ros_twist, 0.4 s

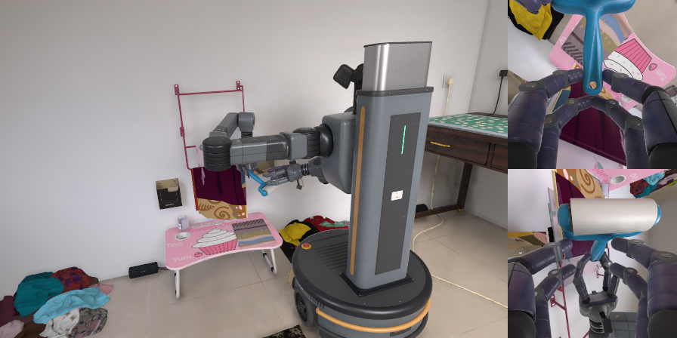R 361 287 595, 59 76 -27, -78 62 4, 56, tips 22 -38 175, 22 37 176, -22 37 176, -22 -37 176. L 439 388 620, 7 6 -100, -63 78 0, 23, tips 22 21 176, 22 -21 176, -22 -7 171, -22 7 171. Camera -939 736 1102, 91 -26 -32, -29 -96 -5

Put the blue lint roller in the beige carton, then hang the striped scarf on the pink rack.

right_twist: {linear: {x: 0.000, y: 0.000, z: 0.000}, angular: {x: 0.00, y: 0.00, z: 0.00}}
right_gripper: {position: 0.055}
right_thumb: {thumb_x: 0.000, thumb_y: 0.000, thumb_z: 0.000}
right_index: {index_x: 0.000, index_y: 0.000, index_z: 0.000}
right_middle: {middle_x: 0.000, middle_y: 0.000, middle_z: 0.000}
right_ring: {ring_x: 0.000, ring_y: 0.000, ring_z: 0.000}
left_twist: {linear: {x: 0.018, y: -0.002, z: 0.049}, angular: {x: -0.01, y: 0.01, z: 0.11}}
left_gripper: {position: 0.008}
left_thumb: {thumb_x: 0.000, thumb_y: 0.000, thumb_z: 0.000}
left_index: {index_x: 0.000, index_y: 0.000, index_z: 0.000}
left_middle: {middle_x: 0.000, middle_y: 0.000, middle_z: 0.000}
left_ring: {ring_x: 0.000, ring_y: 0.000, ring_z: 0.000}
